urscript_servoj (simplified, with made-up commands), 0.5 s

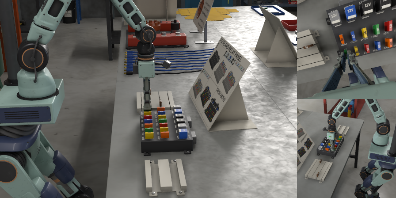R joints -8 26 6 121 -5 34 18, 427 96 884, 0 0 -100, 0 -100 0, 8. Torso joints 351. Base. Camera 387 -1618 1558, 2 93 -36, 100 -4 -3
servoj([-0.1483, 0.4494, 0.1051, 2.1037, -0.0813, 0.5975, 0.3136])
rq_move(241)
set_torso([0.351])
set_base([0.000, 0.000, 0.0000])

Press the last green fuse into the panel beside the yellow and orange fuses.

servoj([-0.1547, 0.4856, 0.0995, 2.1028, -0.0885, 0.5629, 0.3209])
rq_move(255)
